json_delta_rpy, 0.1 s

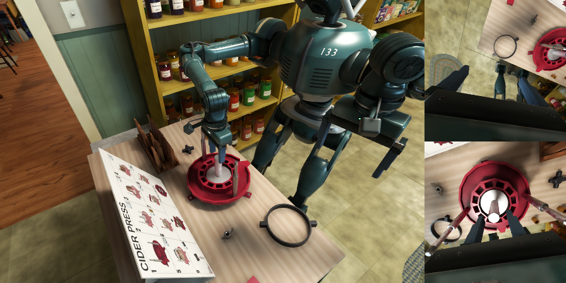R 475 -64 917, -1 1 -100, -20 -98 0, 47. L 400 269 1096, 0 0 -100, 0 -100 0, 110. Base. Camera 828 327 1438, -49 -57 -66, -74 67 -4

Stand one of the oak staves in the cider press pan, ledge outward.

{"right": {"position": {"x": 4.9, "y": -14.3, "z": 19.9}, "rotation": {"roll": 0.0, "pitch": -0.1, "yaw": -6.0}}}
